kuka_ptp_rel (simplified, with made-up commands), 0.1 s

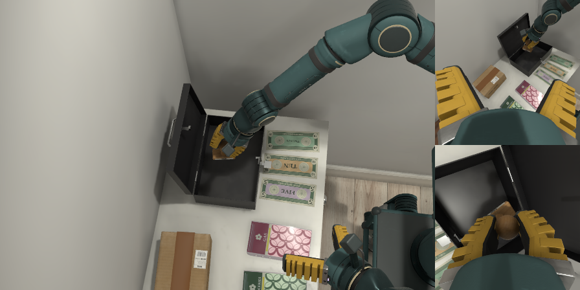R joints 0 56 4 83 136 -18 -43, 722 -111 155, 46 16 -87, 88 -22 42, 24. L joints 10 -2 -2 131 80 30 32, 502 193 433, 70 -55 -45, -71 -62 -35, 87. Torso joints 155. Camera 577 429 1365, 12 -40 -91, -99 -15 -7

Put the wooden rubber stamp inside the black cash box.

R: PTP_REL {A1 2.07, A2 0.69, A3 0.37, A4 -0.03, A5 -0.51, A6 1.01, A7 -1.22}
R: GRIP(14.5)
L: PTP_REL {A1 0.02, A2 0.13, A3 -0.01, A4 -0.10, A5 -0.01, A6 0.02, A7 0.00}
